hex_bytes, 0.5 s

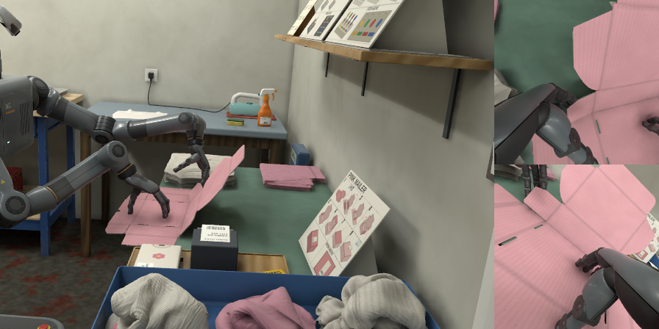R -281 610 1612, 4 100 -1, 100 -4 1, 96, tips 17 -10 122, 29 106 123, 6 107 124, -18 107 121. L -169 555 1823, -46 66 -60, -81 -58 -1, 96, tips 17 13 122, 28 -96 126, 6 -107 125, -18 -107 121. Base. Camera 626, 2 26 97, 100 -8 0

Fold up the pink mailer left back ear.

8008008008008008000008008008008008008008008008008008008007C388D8268B47FA8AA0008008008008017F47F6800800800800800800800800800
